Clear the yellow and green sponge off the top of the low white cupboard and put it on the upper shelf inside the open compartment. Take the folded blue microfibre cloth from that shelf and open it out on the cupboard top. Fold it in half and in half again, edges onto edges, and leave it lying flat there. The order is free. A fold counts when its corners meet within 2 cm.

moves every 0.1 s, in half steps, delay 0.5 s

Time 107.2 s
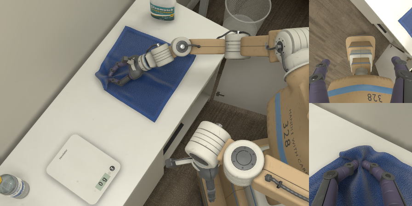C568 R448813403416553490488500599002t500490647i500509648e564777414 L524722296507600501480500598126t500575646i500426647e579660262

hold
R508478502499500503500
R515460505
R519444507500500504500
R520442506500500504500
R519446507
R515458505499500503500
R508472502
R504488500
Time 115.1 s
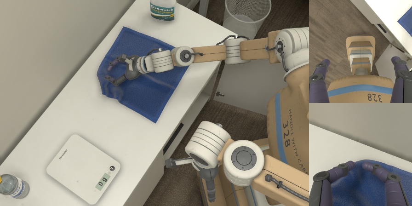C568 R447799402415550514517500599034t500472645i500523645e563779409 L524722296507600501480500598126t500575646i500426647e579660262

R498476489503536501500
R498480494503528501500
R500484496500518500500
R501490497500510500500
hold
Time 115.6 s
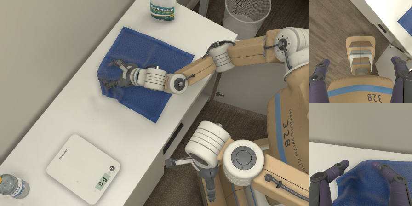C568 R446795399425551543550500587047t500468646i500532647e547773401 L524722296507600501480500598126t500575646i500426647e580660262

hold
hold
R496514498502500496500t500501500
R487536494507500493500t500506499i500492499
R479558492510500489500t500502500i500497500
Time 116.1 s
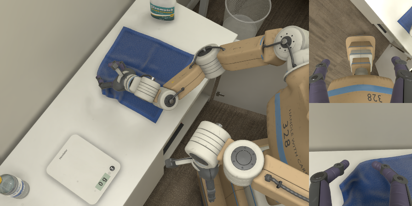C568 R446792398432550554562500578047t500468646i500532647e539767394 L524722296507600501480500598126t500575646i500426647e580660262

R477568491509498487500t500508498i500489498
R486564492t500499500i500501500
R496546493502498496500
R501530497i500505501
R502522499e496498490
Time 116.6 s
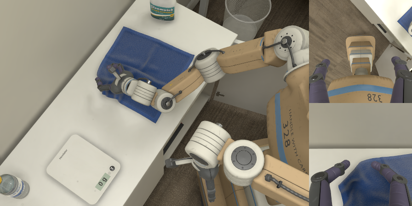C568 R443800398435551556562494578040t500471646i500528646e538768388 L524722296507600501480500598126t500575646i500426647e580660262

R503512501e496498498
hold
hold
Rt500504500i500495500
hold
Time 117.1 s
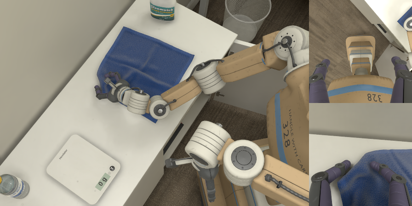C568 R440813397437552557561489578041t500471646i500529646e538769381 L524722296507600501480500598126t500575646i500426647e580660262

Rt500504500
Rt500504500i500495500
Rt500505500i500495500
Ri500495500
Rt500505500i500495500
Rt500505500i500495500
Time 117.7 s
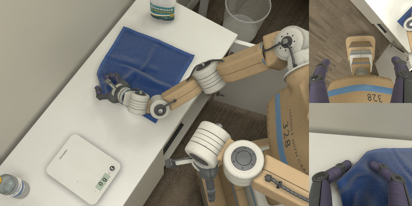C568 R440813397436552557561489578035t500473646i500525646e538769381 L524722296507600501480500598126t500575646i500426647e579660262

Rt500505500i500495500
R504496500t500505500i500495500
Rt500505500i500495500
Rt500505500i500495500
Rt500505500i500494500
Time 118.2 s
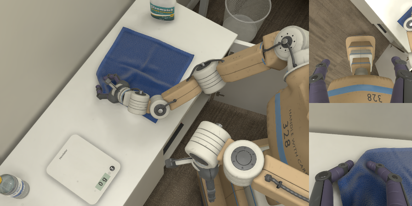C568 R440813397436552557561489578023t500479646i500519647e538769381 L524722296507600501480500598126t500575646i500426647e580660262

Rt500505500i500494500
Rt500506500i500493500
Rt500506500i500492499
Rt500507499i500494498
Rt500509496i500485494
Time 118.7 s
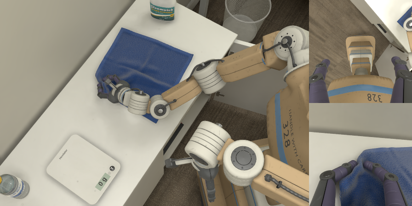C568 R440814397436552557561489578011t500486646i500513647e538769381 L524722296507600501480500598126t500575646i500426647e580660262

Rt500522488i500466481
Rt500532479i500453465
Rt500534476i500450459
hold
Ri500451460
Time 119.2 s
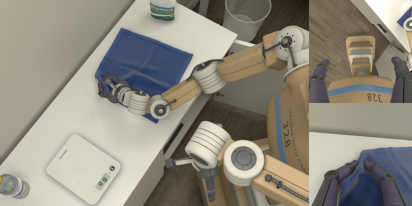C568 R440813397437552557561489578002t500492646i500510648e538769381 L524722296507600501480500598126t500575646i500426647e580660262

Rt500533477
hold
R504492500
R511474502
R518456505
R520450506
R518456505
R511470502
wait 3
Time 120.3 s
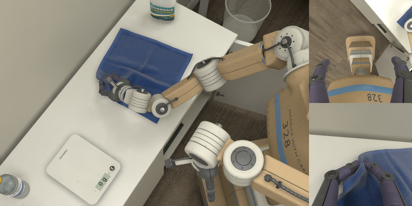C568 R442808398436553557561489579001t500492646i500510648e539769386 L524722296507600501480500598126t500575646i500426647e580660262

hold
hold
R514486503495504508500
R525476506491508515500
R534468512487510520500
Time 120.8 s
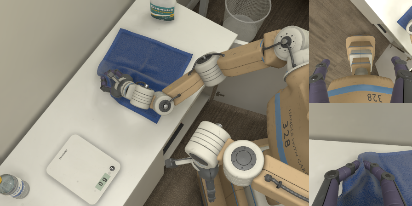C568 R444804398437553557561489578001t500492646i500510648e539769388 L524722296507600501480500598126t500575646i500426647e580660262

R542464514484512527500e515506538
R550464516482512531500
R554470513480510532500e533524515
R555480515482510528500e563554479
R559490522484510524500e573558477
R565502528483512522500e576548497
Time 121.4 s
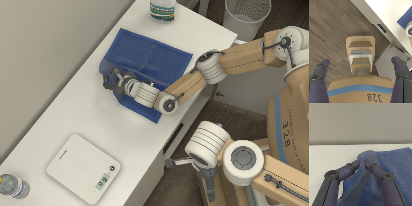C568 R449799400434549556566502575001t500492646i500510648e542771394 L524722296507600501480500598126t500575646i500426647e580660262

R568518528478510521500e584540509
R568536525473510517500e591536509
R562546522471508511500e588528508
R548546517477506508500e570518513
R535544511484504505500e551508517
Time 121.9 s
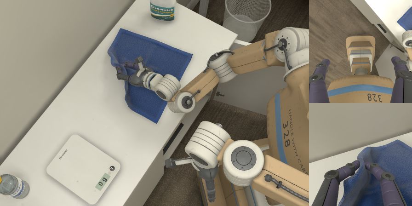C568 R463794405427542554567532567001t500492646i500510648e557781396 L524722296507600501480500598126t500575646i500426647e579660262

R521530508493502504500
R511514502
hold
hold
R502496499
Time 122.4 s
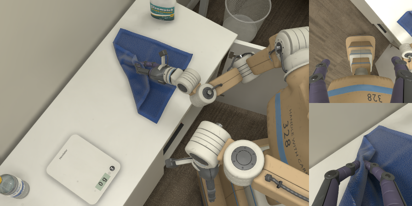C568 R477805411426545549567553552001t500493646i500510648e578788400 L524722296507600501480500598126t500575646i500426647e579660262

hold
Rt500530480i500454465
Rt500512491i500474483
Rt500488499i500505497
Rt500478500i500520499
Rt500477502i500524500
Rt500485501i500519501
Rt500496500i500507500
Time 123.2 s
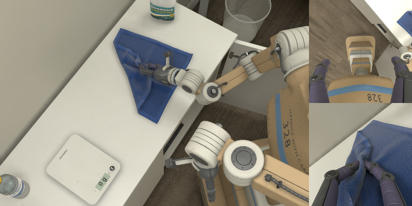C568 R479809412425545549566555551001t500492646i500510648e580788401 L524722296507600501480500598126t500575646i500426647e579660262

Rt500501500
R503494498i500499500
R504492500
R507488500i500499500
R510482501
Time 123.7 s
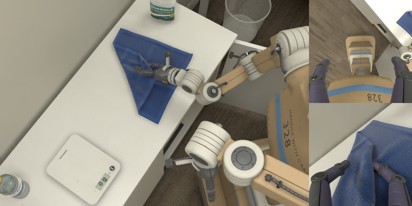C568 R479809412425545549566555551047t500468646i500531646e580788401 L524722296507600501480500598126t500575646i500426647e579660262

R511478502502498499500
R509474504507492496500
R508470502513484494500
R508462502519478493500
R508458502521474492500
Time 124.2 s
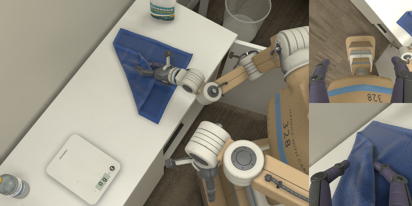C568 R480807412425545549566555551045t500469646i500531646e580788401 L524722296507600501480500598126t500575646i500426647e579660262

R507464500521472492500
R504472500522472491500e512466568
R502478499522472491500e510460572
R501484497522472491500e511456569
R501486494521472492500e510450567
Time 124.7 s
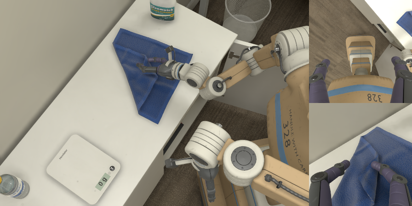C568 R482800412421544543561545565044t500469646i500530646e583785409 L524722296507600501480500598126t500575646i500426647e579660262

R501488494522470491500
R501488494521472492500
R501490494521472492500
R498490494521472492500
R501490494518476491500
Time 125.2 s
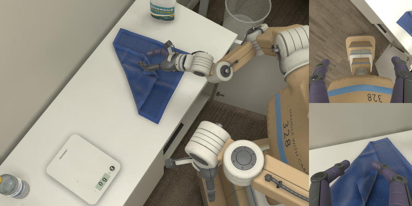C568 R482795412416544532545525586044t500469646i500530646e586775426 L524722296507600501480500598126t500575646i500426647e579660262

R501492494511484495500
R502494496505490497500
R503496498503496498500
hold
hold
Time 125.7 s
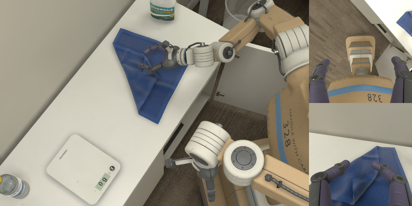C568 R481793412413546519523504597044t500469646i500530646e586759440 L524722296507600501480500598126t500575646i500426647e579660262

R502514496499494498500t500505500i500496500
R505534492497486495500i500495500
R508554490497480492500t500505500e499482510
R510562489499480491500t500503499i500496499e497488507
R507554493498486494500t500511497i500485496
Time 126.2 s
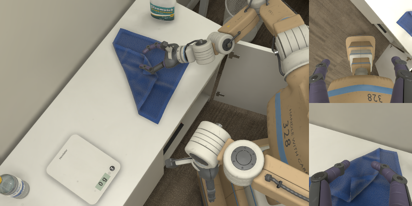C568 R481792411413547516517499598044t500469646i500530646e585756442 L524722296507600501480500598126t500575646i500426647e579660262

R504540495498492497500t500503499i500495499
R502530496t500508498i500489497
R502522496t500494502i500506502
R503512498
hold
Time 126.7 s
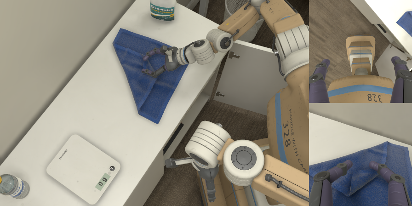C568 R482804409415552504504500600032t500476645i500524646e586754443 L524722296507600501480500598126t500575646i500426647e579660262

Ri500504501
Ri500503501
Rt500505500i500497501
hold
Rt500505500i500495500
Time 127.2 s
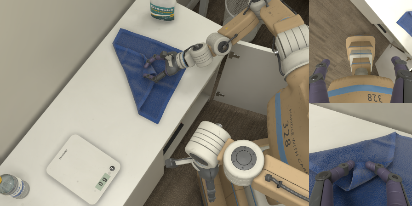C568 R482811408415553501502501600028t500477646i500521646e586758441 L524722296507600501480500598126t500575646i500426647e579660262

Rt500505500i500494500
Rt500505500i500494500
Rt500505500i500494500
Rt500505500i500494500
Rt500505500i500494500
Rt500505500i500494500
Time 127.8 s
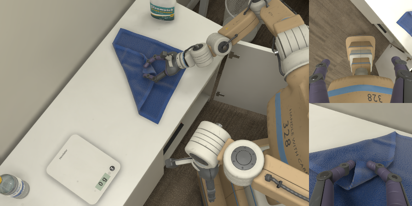C568 R482811409415553502502501600022t500481646i500519647e586757441 L524722296507600501480500598126t500575646i500426647e579660262

Rt500505500i500493499
Rt500506500i500493499
Rt500506500i500492499
Rt500507499
Rt500510496i500486494
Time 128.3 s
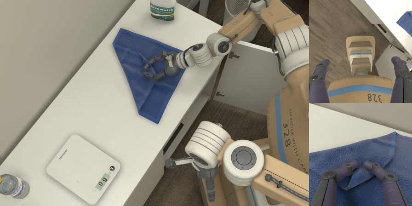C568 R482811409415553502502501600007t500489646i500512647e586757441 L524722296507600501480500598126t500575646i500426647e579660262

Rt500523487i500466480
Rt500533477i500453463
Rt500536474i500450458
Rt500535475
hold
Ri500451459
hold
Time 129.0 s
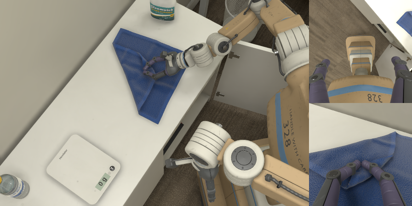C568 R482811409415553502502501600000t500495646i500509648e586757441 L524722296507600501480500598126t500575646i500426647e579660262

Rt500533476i500451460
Rt500523485i500463474
Rt500500496i500490492
Rt500483500i500512498
Rt500480501i500517499
Rt500481501i500519500
Rt500493500i500512501
Rt500499500i500507501
Rt500502500i500504501
Rt500502500
Ri500501500
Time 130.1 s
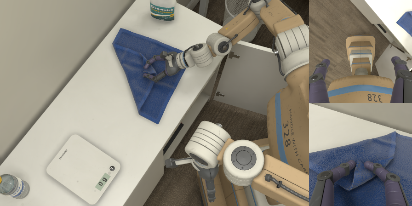C568 R482811408415553501502501600029t500475646i500521646e586757441 L524722296507600501480500598126t500575646i500426647e579660262

Ri500500501
Ri500499500
Ri500498500
R502496499503500501500i500498500
R503498501504500500500t500501500
R504498500507500500500t500506499i500491498
R504500500t500511497i500484495
R503502498i500486496
Rt500505499i500494499
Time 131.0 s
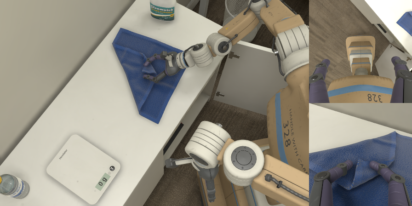C568 R482811409415553502502500600034t500475646i500526647e586758441 L524722296507600501480500598126t500575646i500426647e579660262

Rt500501501i500500501
R502498499t500499502i500502502
hold
Ri500502502
hold
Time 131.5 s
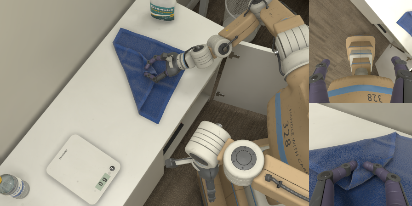C568 R483812409415553503502497600011t500486644i500513644e587759440 L524722296507600501480500598126t500575646i500426647e579660262

hold
hold
Rt500508497i500490496
Rt500519492i500474487
Rt500528484i500461474
Rt500527483i500463473
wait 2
R492480495
R481462493
R477456491
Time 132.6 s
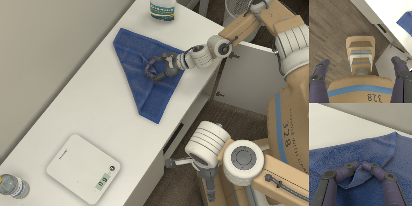C568 R483812409415553504502497600000t500492643i500509643e587759440 L524722296507600501480500598126t500575646i500426647e579660262

R479460490
R489474493
hold
hold
hold
R483488492504498502500
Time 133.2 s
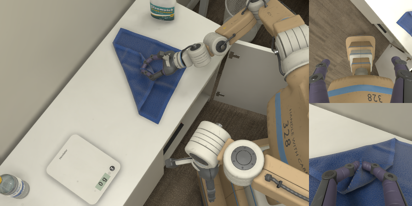C568 R479806407415553504502497600000t500492643i500509643e583757441 L524722296507600501480500598126t500575646i500426647e579660262

R462478484507498503500
R443470477511496502500
R431468473514494503500e439524468
R420472468515494502500e428526458
R415480466517494501500e424524447
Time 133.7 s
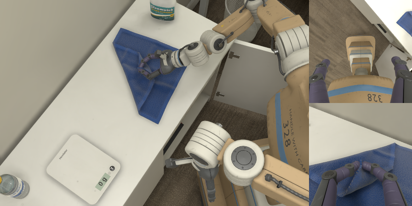C568 R477804407415553504502497600000t500492643i500509643e581757441 L524722296507600501480500598126t500575646i500426647e579660262

R416492465519492500500e426520443
R418504467521490499500e428514439
R427518471519492500500e436510441
R433528474516494499500e442506442
R445534476513494499500
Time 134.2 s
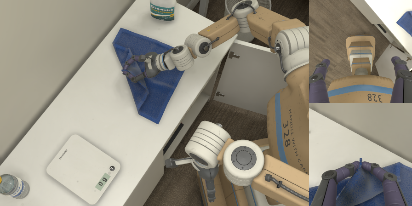C568 R459798400414550506499486599000t500492643i500509643e565764431 L523722296507600501480500598126t500575646i500426647e579660262

R451536479513494499500
R464532485510496501500
R475526490507498500500
R490516495
hold
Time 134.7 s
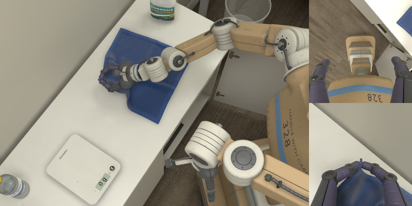C568 R438802393414550509492469595000t500493643i500508643e549767416 L524722296507600501480500598126t500575646i500426647e580660262

R503498498
hold
hold
hold
Rt500525484i500463474
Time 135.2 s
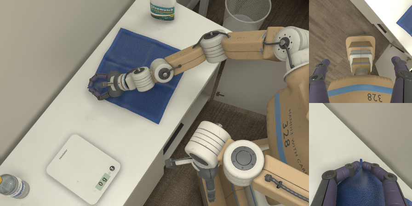C568 R430809390414550510489463592000t500493643i500508643e544767408 L523722296507600501480500598126t500575646i500426647e580660262

Rt500515491i500474484
Rt500494500i500499498
Rt500479503i500519503
Rt500477504i500524504
Rt500482503
Rt500494500i500510501
Ri500502500
R502494499t500501500
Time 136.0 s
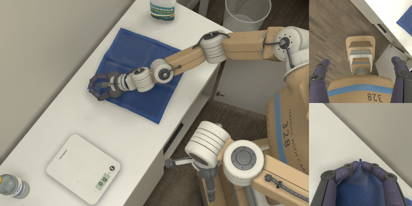C568 R430809390414550510489464592009t500485644i500511643e544767408 L524722296507600501480500598126t500575646i500426647e580660262

R502492499
R500490496
R498484494
R497478492498500501500
R496468493494506502500
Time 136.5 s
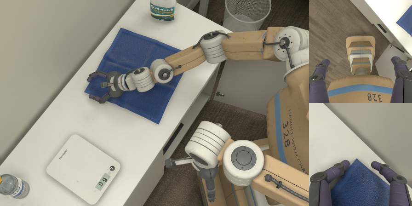C568 R430809390414550510489464592045t500469646i500530647e544767408 L524722296507600501480500598126t500575646i500426647e580660262

R498460494489514502500
R511450502484522505500
R528446518482526505500e511502514
R552460541483522504500e532504539
R571478557488518503500e553508557
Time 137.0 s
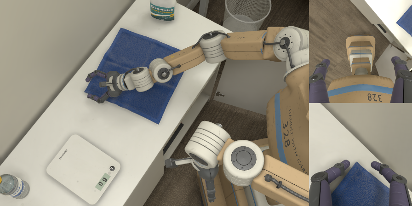C568 R429805389414550510491465593044t500469646i500530647e543766408 L524722296507600501480500598126t500575646i500426647e580660262

R581490565490514504500e564508564
R582490566492514503500e568502563
R581490565492512503500e568496559
R583492563492512503500e571490557
R585492567489514502500e575482554
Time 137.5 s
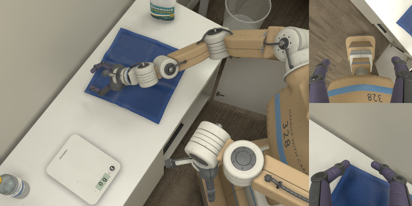C568 R439796396415549519510479597044t500469646i500530647e550767415 L524722296507600501480500598126t500575646i500426647e580660262

R583490568489514502500e574474553 L503498498500500500500
R582490566492514503500e574472546
R581492565492514503500e582488529
R581490565492514503500e594504509
R581490565492514503500e596508498
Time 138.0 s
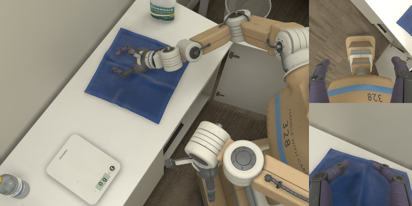C568 R460794414416549524521488597044t500469646i500530647e569766431 L524722296507600501480500598126t500575646i500426647e579660262

R577490562492512503500e585496500
R566492555494510502500
R545494538496508500500
R525496520
R511498507500504500500
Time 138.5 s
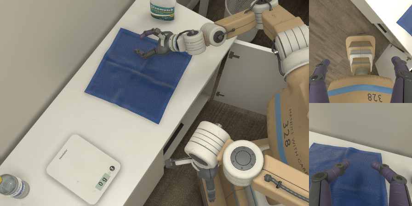C568 R481792431418549530532497595044t500469646i500530647e593763438 L524722296507600501480500598126t500575646i500426647e579660262

hold
hold
hold
R501516502499500498500t500501500i500499500
R500542504
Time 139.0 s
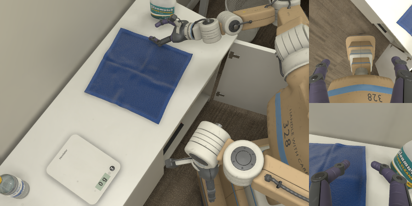C568 R491791439420550532538500593044t500469646i500530647e604761438 L524722296507600501480500598126t500575646i500426647e579660262

R500566507500502496500e496522483
R503574508500502496500e493524481
R502566506e493522481
R503550501499502498500e495520484
R502534499
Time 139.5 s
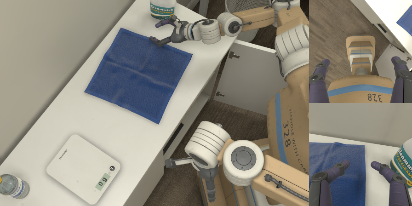C568 R491796440420551533538501592043t500470646i500530647e604763437 L524722296507600501480500598126t500575646i500426647e579660262

R503524498500500500500
R503512498
hold
R502498499
hold
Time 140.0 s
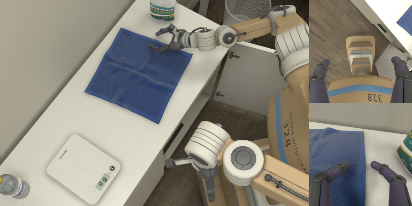C568 R491812442422553534540500592042t500470646i500529647e603768432 L524722296507600501480500598126t500575646i500426647e579660262

R502498499t500505500i500495500
hold
Rt500505500i500495500
Rt500506500i500495500
Rt500506500i500495500
Rt500506500i500495500
Rt500506500i500495500
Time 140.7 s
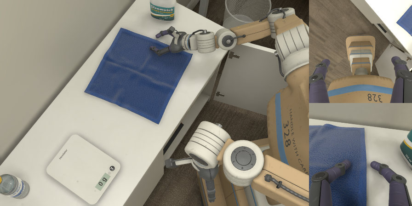C568 R491814441422553533539500592038t500472646i500527647e603769432 L524722296507600501480500598126t500575646i500426647e579660262

Rt500506500i500495500
Rt500506500i500495500
Rt500506500i500495500
Rt500507499i500495500
Rt500507499i500495500
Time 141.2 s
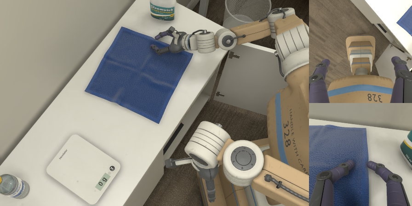C568 R491814441422553533539500592023t500480646i500520647e603769432 L524722296507600501480500598126t500575646i500426647e579660262

Rt500506500i500494500
Rt500506500i500494500
Rt500502499i500493499
Rt500501499i500491499
Rt500504498i500494497
